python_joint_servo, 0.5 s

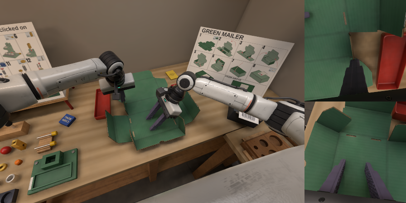R joints 42 43 -56 98 81 -70 129, 439 -105 19, -1 53 -85, 100 3 0, 48. L joints 82 5 -98 65 -107 71 -114, 585 -3 60, 27 -1 -96, -3 100 -2, 0. Torso joints 389. Base. Head -17 51. Camera 141 -22 552, 61 -18 -77, -29 -96 0
right.servo_j([0.728, 0.745, -0.982, 1.708, 1.411, -1.226, 2.248])
right.gripper.move(0.048)
left.servo_j([1.434, 0.085, -1.712, 1.134, -1.876, 1.241, -1.982])
left.gripper.move(0.000)
torso.move(0.389)
base.move(0.000, 0.000, 0.000)
head.move(-0.293, 0.886)

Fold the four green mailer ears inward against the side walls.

right.servo_j([0.718, 0.732, -0.996, 1.685, 1.395, -1.218, 2.236])
left.servo_j([1.490, 0.174, -1.708, 1.440, -1.881, 1.330, -1.785])
torso.move(0.387)
head.move(-0.294, 0.886)
